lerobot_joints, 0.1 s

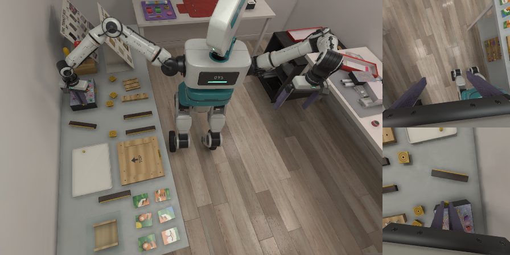R joints 31 127 -85 78 -42 59 -52, 79 -739 99, 1 0 -100, -17 -98 0, 13. L joints -18 140 49 88 139 -106 35, 379 276 425, 0 0 -100, 0 -100 0, 128. Torso joints 308. Base. Camera 881 -296 1121, -50 14 -85, 10 99 10
{"right_j1.pos": 31.3, "right_j2.pos": 127.2, "right_j3.pos": -85.1, "right_j4.pos": 78.3, "right_j5.pos": -41.8, "right_j6.pos": 58.8, "right_j7.pos": -51.5, "right_grip.pos": 10, "left_j1.pos": -17.9, "left_j2.pos": 140.3, "left_j3.pos": 48.5, "left_j4.pos": 87.6, "left_j5.pos": 138.8, "left_j6.pos": -106.4, "left_j7.pos": 34.9, "left_grip.pos": 100, "t1.pos": 308.0, "forward.pos": 0.0, "left.pos": 0.0, "turn_left.pos": 0.0}

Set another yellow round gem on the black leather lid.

{"right_j1.pos": 35.5, "right_j2.pos": 126.9, "right_j3.pos": -94.0, "right_j4.pos": 70.9, "right_j5.pos": -37.4, "right_j6.pos": 60.5, "right_j7.pos": -51.7, "right_grip.pos": 9, "left_j1.pos": -17.9, "left_j2.pos": 140.4, "left_j3.pos": 48.6, "left_j4.pos": 87.6, "left_j5.pos": 138.8, "left_j6.pos": -106.4, "left_j7.pos": 34.9, "left_grip.pos": 100, "t1.pos": 308.0, "forward.pos": 0.2, "left.pos": 0.0, "turn_left.pos": 0.0}
